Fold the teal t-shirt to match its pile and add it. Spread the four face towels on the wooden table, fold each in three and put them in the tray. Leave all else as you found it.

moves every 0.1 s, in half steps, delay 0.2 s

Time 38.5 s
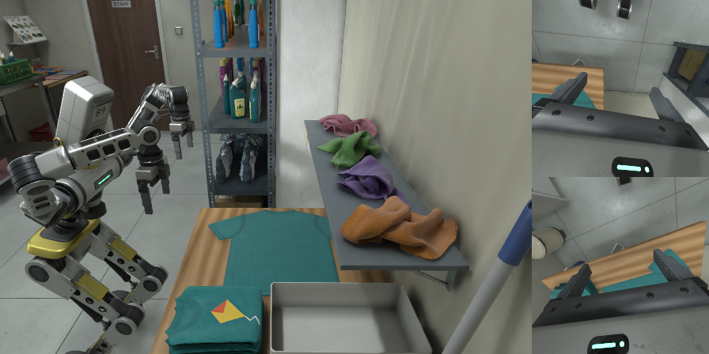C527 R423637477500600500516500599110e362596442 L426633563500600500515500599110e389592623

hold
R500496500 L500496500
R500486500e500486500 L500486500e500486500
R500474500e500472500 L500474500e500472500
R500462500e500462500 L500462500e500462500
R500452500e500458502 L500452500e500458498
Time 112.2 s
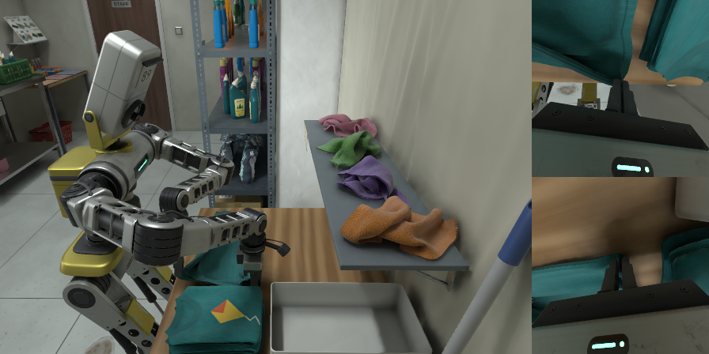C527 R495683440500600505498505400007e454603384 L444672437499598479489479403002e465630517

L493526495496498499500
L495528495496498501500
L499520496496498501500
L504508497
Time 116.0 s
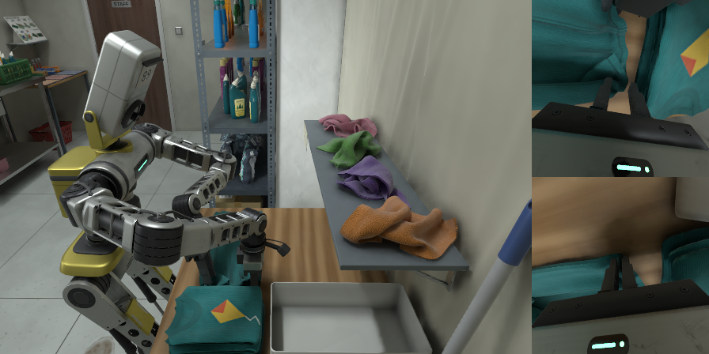C527 R495683440500600505498505400007e454603384 L465675437525594476485479403030e467628521

L487496508522506499500
L489498507518504500500
L491500505512502500500
L494500503506502499500
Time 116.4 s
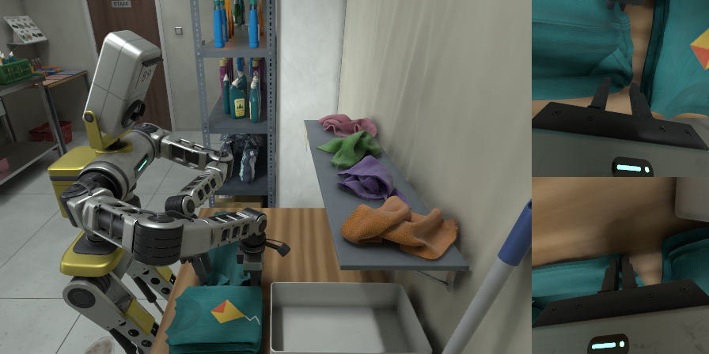C527 R495683440500600505498505400007e454603384 L462674438525596491481496402034e466624514

L498500502502500500503
hold
hold
hold
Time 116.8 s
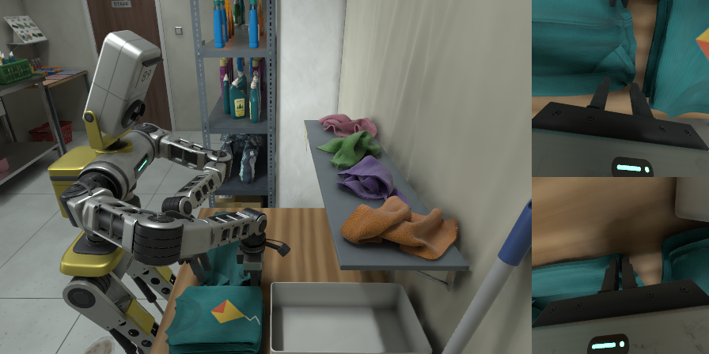C527 R495683440500600505498505400007e454603384 L461674439525597495481500402035e465623512

hold
L502504498
L506508499500498498500
L508514501500498498503
L508518501500496498500
L506520501
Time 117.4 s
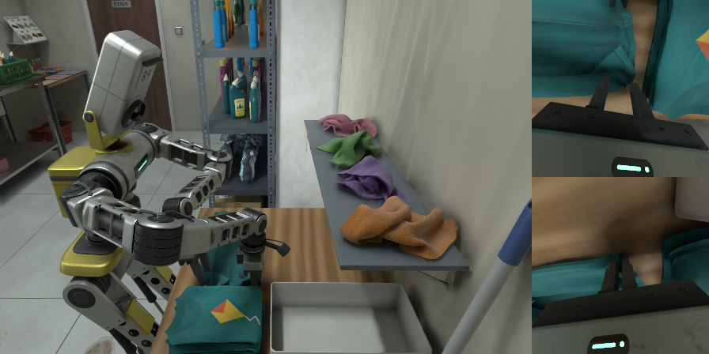C527 R495683440500600505498505400007e454603384 L462675439526597495482500402037e465623511

L502520498498498498500
L502522498
L502522500
L500516502
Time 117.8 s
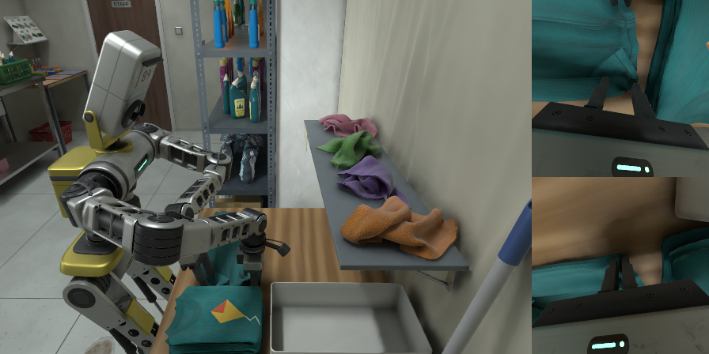C527 R495683440500600505498505400007e454603384 L463678439527596496483500401040e464625511

L500510500
L500506500
hold
hold
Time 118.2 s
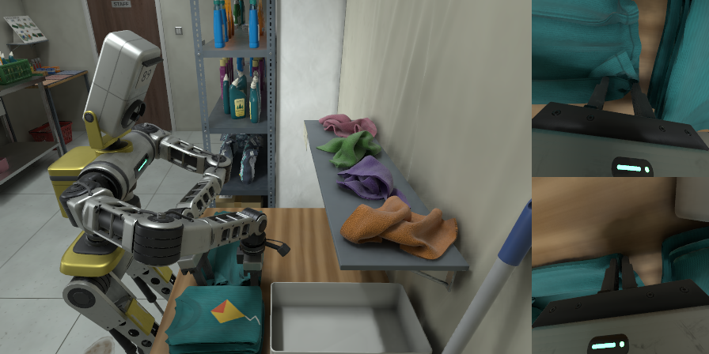C527 R495683440500600505498505400007e454603384 L463682439527596495484500401040e464627512

hold
L502502502500500500493
L502502502500500500490
L500502502
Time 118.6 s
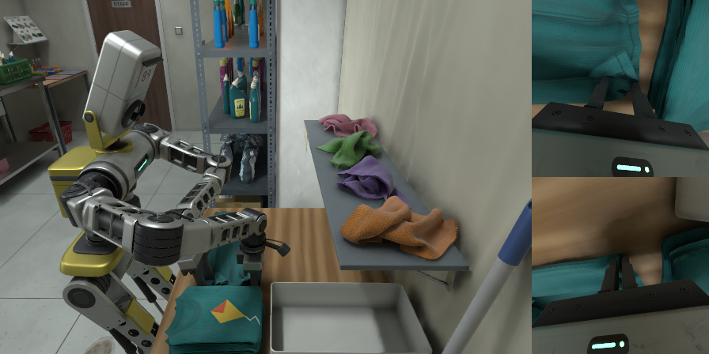C527 R495683440500600505498505400007e454603384 L463683439527596495484500401040e464627512

L500502502500500500493
L501502504
L501500504500500500496
L501500504
